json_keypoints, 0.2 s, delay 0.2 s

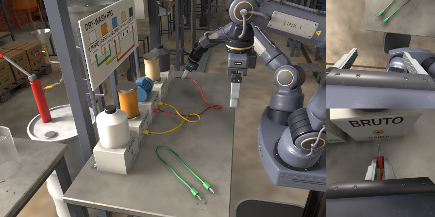R 598 -535 903, 47 1 -88, 1 -100 0, 16. L 308 321 1260, 0 0 -100, 0 -100 0, 110. Base. Camera 329 1026 1623, 22 -83 -51, -97 -23 -5
{"right": {"points": [542.0, -535.6, 1009.2, 597.8, -516.8, 903.1, 598.2, -552.8, 903.0]}, "left": {"points": [308.5, 321.4, 1379.5, 308.3, 256.4, 1259.5, 308.3, 386.4, 1259.6]}, "base": [0.0, 0.0, 0.000]}

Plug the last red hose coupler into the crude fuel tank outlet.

{"right": {"points": [547.3, -534.4, 1007.7, 603.7, -525.6, 901.7, 603.3, -545.7, 901.7]}, "left": {"points": [308.1, 321.7, 1379.5, 308.0, 256.6, 1259.6, 308.0, 386.6, 1259.5]}, "base": [0.1, 0.0, 0.000]}
